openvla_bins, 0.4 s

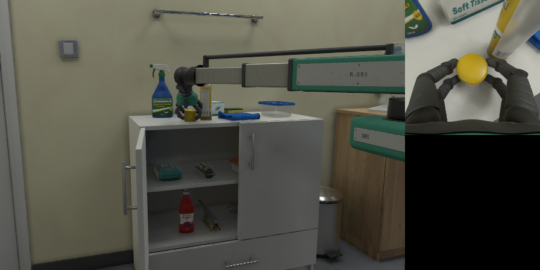R -57 -96 1604, 9 59 80, 99 2 -13, 48, tips 18 -33 147, 18 32 147, -18 32 147, -18 -32 147. Camera 1048, 0 -99 -16

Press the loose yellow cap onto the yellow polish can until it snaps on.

128 128 128 128 128 128 58 128 134 126 128 119 125 128 119 125 128 138 125
